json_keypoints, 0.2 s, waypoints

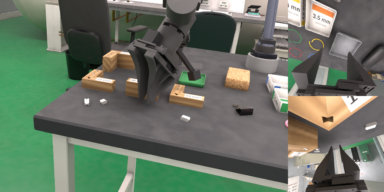R 439 -337 30, 52 -40 -76, 61 79 0, 21. L 395 294 109, 2 -1 -100, -5 100 -1, 75. Camera 1014 -281 287, -91 -10 -40, -14 99 8
{"right": {"points": [376.9, -289.4, 121.0, 426.4, -353.2, 29.9, 451.4, -320.8, 30.0]}, "left": {"points": [392.5, 295.9, 228.9, 392.2, 341.7, 108.2, 397.2, 246.8, 109.6]}}

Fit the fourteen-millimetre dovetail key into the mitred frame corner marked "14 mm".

{"right": {"points": [376.1, -314.8, 134.1, 421.8, -375.3, 38.8, 446.2, -342.3, 38.4]}, "left": {"points": [392.4, 295.9, 228.8, 392.1, 341.6, 108.2, 397.2, 246.8, 109.6]}}
